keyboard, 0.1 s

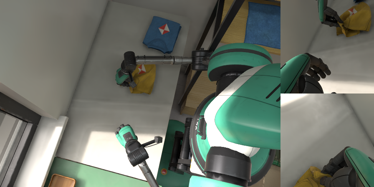R -53 1112 445, 42 91 7, -89 42 -17, 0, tips 15 38 125, 22 53 126, 4 51 127, -13 48 122, -28 49 109. L -48 1069 167, -2 100 4, 48 4 -88, 40, tips 15 -20 124, 21 -74 126, 4 -74 125, -12 -75 122, -27 -76 110. Base. Camera 1199, 0 94 33, 100 0 0

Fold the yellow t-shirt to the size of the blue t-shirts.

R> a4 w1 q3 L> d7 f3 w11 i1 e3 x1
